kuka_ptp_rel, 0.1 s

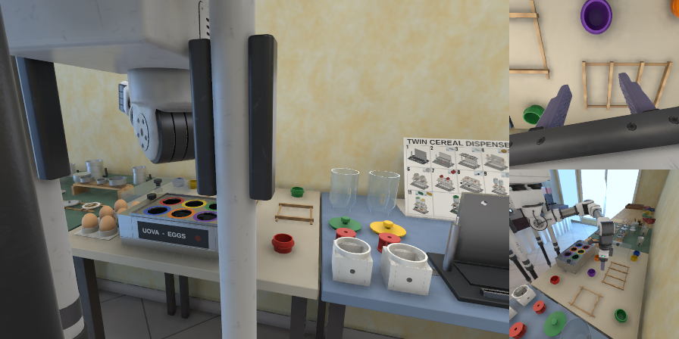R joints -52 100 92 104 80 86 112, 735 0 145, -1 0 -100, -28 96 0, 68. Torso joints 649. Base. Camera -171 -245 370, 94 23 -23, 24 -97 1

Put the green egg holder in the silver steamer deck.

PTP_REL {A1 3.72, A2 -0.53, A3 0.73, A4 -3.91, A5 0.32, A6 -0.05, A7 0.22}
